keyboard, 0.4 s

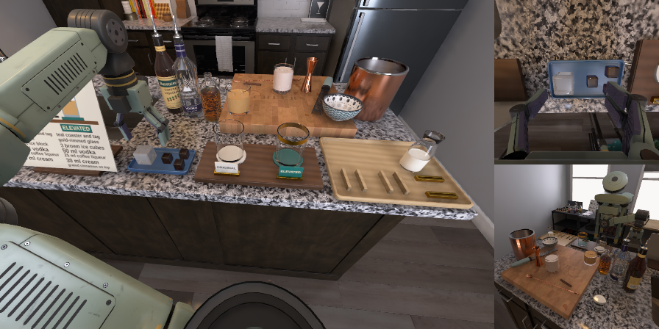R -277 332 440, 0 100 0, 99 0 -10, 96. Base. Head 5 45. Camera 426, 0 71 71, 100 0 0

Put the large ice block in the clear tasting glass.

> a3 x40
